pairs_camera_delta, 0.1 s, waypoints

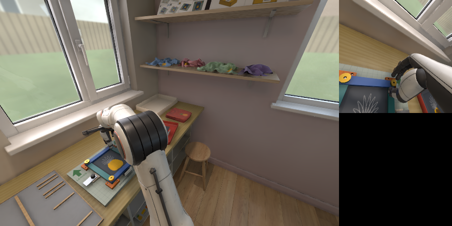R -390 198 845, 1 87 49, -58 -39 71, 37, tips 21 37 176, 33 95 178, 9 95 178, -14 57 94, -30 56 85. Base. Camera 1452, 0 -87 -49

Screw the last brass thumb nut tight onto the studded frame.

position x=+1 y=+0 z=+0 rotation rx=-0.5 ry=-12.6 rz=-6.5 grip=-1 thumb thumb_x=+0 thumb_y=+1 thumb_z=+0 middle middle_x=+0 middle_y=+0 middle_z=+0 ring ring_x=+0 ring_y=+0 ring_z=+0 little little_x=+0 little_y=+0 little_z=+0 | base forward=+0 left=+0 turn_left=+0.0
